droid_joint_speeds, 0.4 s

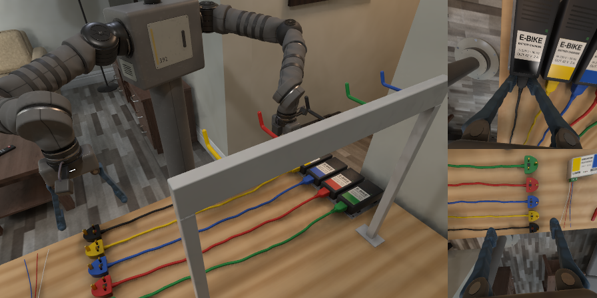R joints 51 75 -40 96 127 -128 74, 466 -531 179, 0 0 -100, -21 -98 0, 124. L joints 85 21 -105 80 113 -86 158, 579 82 30, 0 0 -100, 96 -29 0, 24. Camera 995 -588 659, -59 54 -60, 70 71 -5

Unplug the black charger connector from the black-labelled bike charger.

[0.00, 0.00, 0.00, 0.00, 0.00, 0.00, 0.00, 0.00, 0.00, -0.04, -0.01, -0.01, 0.02, -0.01, 0.04, 1.00]
